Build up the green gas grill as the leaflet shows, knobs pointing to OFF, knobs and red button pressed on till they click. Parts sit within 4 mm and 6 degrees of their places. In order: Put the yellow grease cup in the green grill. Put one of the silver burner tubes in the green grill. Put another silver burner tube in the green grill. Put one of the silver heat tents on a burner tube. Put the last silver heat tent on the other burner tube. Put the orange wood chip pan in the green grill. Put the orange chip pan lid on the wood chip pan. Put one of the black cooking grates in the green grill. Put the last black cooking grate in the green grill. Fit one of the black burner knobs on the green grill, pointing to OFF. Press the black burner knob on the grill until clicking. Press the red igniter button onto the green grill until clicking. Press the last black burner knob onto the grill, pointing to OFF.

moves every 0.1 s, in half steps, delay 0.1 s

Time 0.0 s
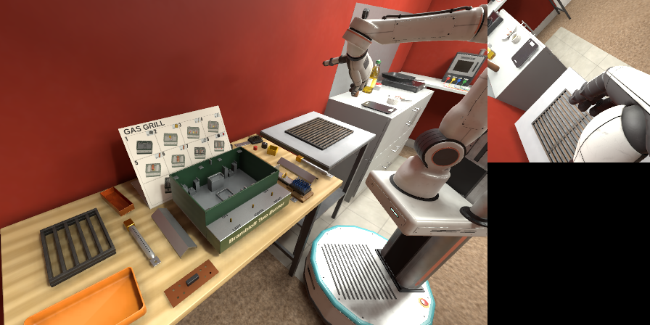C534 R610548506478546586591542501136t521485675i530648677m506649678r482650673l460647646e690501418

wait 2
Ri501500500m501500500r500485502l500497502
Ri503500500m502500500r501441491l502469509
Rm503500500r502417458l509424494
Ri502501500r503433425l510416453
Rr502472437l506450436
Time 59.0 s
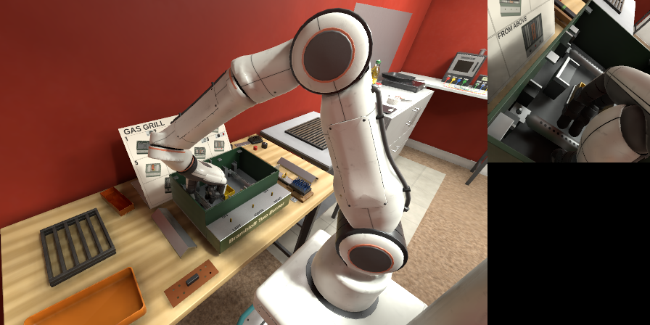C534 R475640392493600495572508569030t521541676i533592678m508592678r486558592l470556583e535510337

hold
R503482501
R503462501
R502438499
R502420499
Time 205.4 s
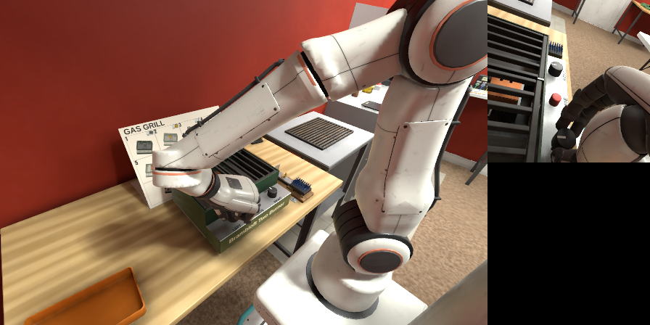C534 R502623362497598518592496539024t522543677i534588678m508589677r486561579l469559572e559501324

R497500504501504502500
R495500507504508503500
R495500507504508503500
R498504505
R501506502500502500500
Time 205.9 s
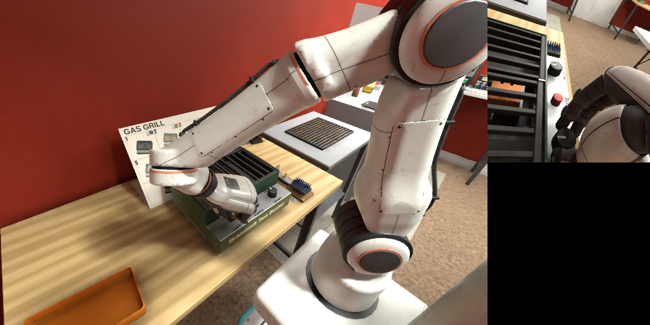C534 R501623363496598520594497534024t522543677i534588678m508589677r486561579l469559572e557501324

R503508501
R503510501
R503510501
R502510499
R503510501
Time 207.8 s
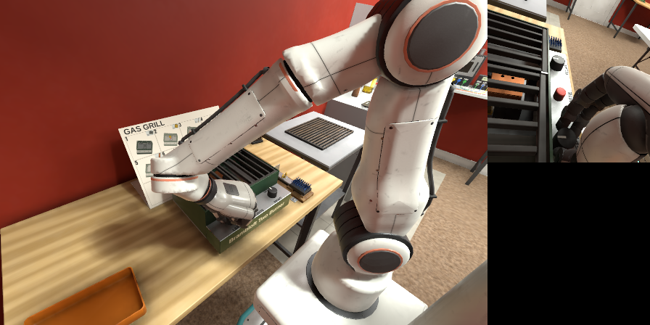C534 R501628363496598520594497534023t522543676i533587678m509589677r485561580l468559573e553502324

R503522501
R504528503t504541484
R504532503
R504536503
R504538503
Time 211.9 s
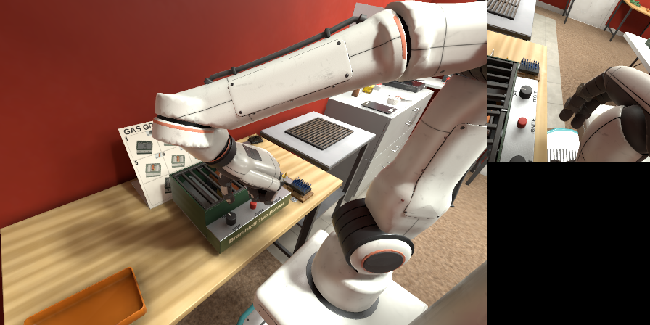C534 R511594354495598520594497534060t521526677i534607678m509607678r486557594l470555584e581500322

R505484496
R502494499
hold
hold
hold
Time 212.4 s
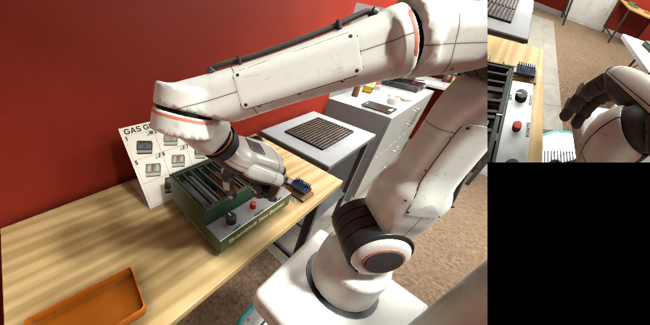C534 R512591352496598520594496534060t521526677i534607678m509607678r486557594l470556585e583501322

hold
hold
hold
hold
hold
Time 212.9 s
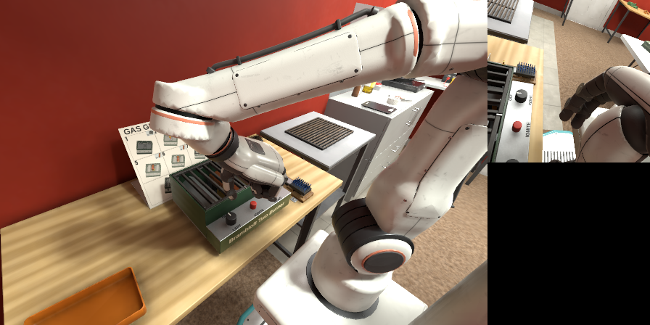C534 R512591352497598520594496534060t521526677i534607678m509607678r486557594l470556585e583501322

done
